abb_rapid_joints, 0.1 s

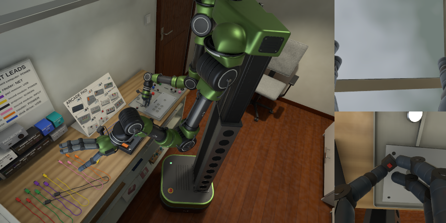R joints 25 -6 84 39 -85 78, 401 -296 79, 0 -1 -100, -33 -95 1, 7, tips 0 -12 145, 12 16 147, -12 8 145. L joints 29 9 132 0 -98 0, 565 487 565, 87 48 -13, -11 -6 -99, 126, tips 0 75 145, 12 -74 147, -12 -74 147. Torso joints 825. Base. Camera 277 833 1184, -3 -70 -72, -100 -3 7
T_ROB_R: MoveAbsJ [25.2,-5.7,84.1,39.2,-84.6,77.7], vmax, fine, tool0;
T_ROB_R: g_MoveTo 6.8;
T_ROB_R: Set_thumb [0.0,-12.0,144.6];
T_ROB_R: Set_index [11.5,15.8,146.8];
T_ROB_R: Set_middle [-11.5,8.0,144.8];
T_ROB_L: MoveAbsJ [28.9,8.6,132.3,0.0,-98.0,-0.2], vmax, fine, tool0;
T_ROB_L: g_MoveTo 126.1;
T_ROB_L: Set_thumb [0.0,75.2,145.4];
T_ROB_L: Set_index [11.5,-74.1,146.5];
T_ROB_L: Set_middle [-11.5,-74.1,146.5];
Set_torso [824.8];
Set_base [0.0,0.0,0.0];

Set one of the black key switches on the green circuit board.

T_ROB_R: MoveAbsJ [10.4,-1.2,80.4,36.3,-95.4,65.8], vmax, fine, tool0;
T_ROB_R: g_MoveTo 0.0;
T_ROB_R: Set_thumb [0.0,-8.2,143.4];
T_ROB_R: Set_index [11.5,9.6,144.7];
T_ROB_R: Set_middle [-11.5,7.9,144.8];
T_ROB_L: MoveAbsJ [28.9,8.6,132.3,0.1,-98.0,-0.2], vmax, fine, tool0;
Set_base [0.0,0.1,0.0];
